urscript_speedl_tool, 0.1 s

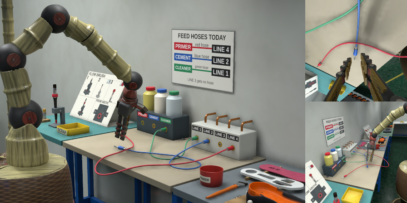R -140 529 2144, -20 90 38, -43 27 -86, 28. Base. Camera 617, 0 18 98, 100 1 0

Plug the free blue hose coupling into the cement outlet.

speedl(in_tool([0.013, -0.027, 0.082, -0.41, 0.22, 0.48]), a=5)
rq_move(201)
set_base([0.000, 0.000, 0.00])
